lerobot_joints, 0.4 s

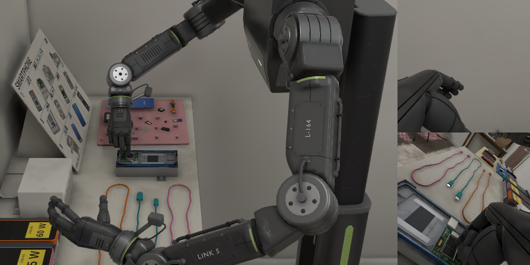R joints 24 53 -54 84 98 -56 -77, 401 -252 54, -9 1 -100, 12 99 0, 0, tips 18 37 68, 14 44 106, 5 37 63, -8 34 56, -19 33 50. L joints 6 49 -31 78 19 47 114, 511 270 249, 30 -94 17, -91 -34 -23, 81, tips 13 10 103, 18 -89 104, 3 -89 105, -11 -90 102, -24 -88 86. Torso joints 879. Base. Camera 450 1328 971, -13 -87 -48, -99 14 3
{"right_j1.pos": 24.4, "right_j2.pos": 53.2, "right_j3.pos": -53.9, "right_j4.pos": 83.9, "right_j5.pos": 97.7, "right_j6.pos": -55.7, "right_j7.pos": -76.5, "right_grip.pos": 0, "right_thumb_x.pos": 17.7, "right_thumb_y.pos": 37.3, "right_thumb_z.pos": 67.7, "right_index_x.pos": 13.7, "right_index_y.pos": 44.2, "right_index_z.pos": 105.8, "right_middle_x.pos": 5.3, "right_middle_y.pos": 36.6, "right_middle_z.pos": 62.7, "right_ring_x.pos": -8.0, "right_ring_y.pos": 33.8, "right_ring_z.pos": 56.0, "right_little_x.pos": -19.0, "right_little_y.pos": 32.7, "right_little_z.pos": 49.8, "left_j1.pos": 5.6, "left_j2.pos": 48.6, "left_j3.pos": -31.0, "left_j4.pos": 78.4, "left_j5.pos": 19.0, "left_j6.pos": 46.9, "left_j7.pos": 114.1, "left_grip.pos": 100, "left_thumb_x.pos": 12.6, "left_thumb_y.pos": 10.3, "left_thumb_z.pos": 103.3, "left_index_x.pos": 17.8, "left_index_y.pos": -89.0, "left_index_z.pos": 104.3, "left_middle_x.pos": 3.3, "left_middle_y.pos": -89.5, "left_middle_z.pos": 105.3, "left_ring_x.pos": -10.6, "left_ring_y.pos": -90.1, "left_ring_z.pos": 102.1, "left_little_x.pos": -23.6, "left_little_y.pos": -87.9, "left_little_z.pos": 85.7, "t1.pos": 878.7, "forward.pos": 0.0, "left.pos": 0.0, "turn_left.pos": 0.0}

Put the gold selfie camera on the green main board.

{"right_j1.pos": 24.4, "right_j2.pos": 53.4, "right_j3.pos": -53.9, "right_j4.pos": 84.1, "right_j5.pos": 97.9, "right_j6.pos": -55.7, "right_j7.pos": -76.5, "right_grip.pos": 0, "right_thumb_x.pos": 18.5, "right_thumb_y.pos": 38.1, "right_thumb_z.pos": 68.1, "right_index_x.pos": 14.3, "right_index_y.pos": 40.6, "right_index_z.pos": 104.8, "right_middle_x.pos": 5.2, "right_middle_y.pos": 36.3, "right_middle_z.pos": 62.7, "right_ring_x.pos": -8.2, "right_ring_y.pos": 33.5, "right_ring_z.pos": 56.4, "right_little_x.pos": -19.0, "right_little_y.pos": 32.7, "right_little_z.pos": 49.8, "left_j1.pos": 5.6, "left_j2.pos": 48.5, "left_j3.pos": -31.1, "left_j4.pos": 78.3, "left_j5.pos": 19.0, "left_j6.pos": 47.0, "left_j7.pos": 114.1, "left_grip.pos": 100, "left_thumb_x.pos": 12.6, "left_thumb_y.pos": 10.3, "left_thumb_z.pos": 103.3, "left_index_x.pos": 17.8, "left_index_y.pos": -89.0, "left_index_z.pos": 104.3, "left_middle_x.pos": 3.3, "left_middle_y.pos": -89.5, "left_middle_z.pos": 105.3, "left_ring_x.pos": -10.6, "left_ring_y.pos": -90.1, "left_ring_z.pos": 102.1, "left_little_x.pos": -23.6, "left_little_y.pos": -87.9, "left_little_z.pos": 85.8, "t1.pos": 879.0, "forward.pos": -0.1, "left.pos": 0.0, "turn_left.pos": 0.0}
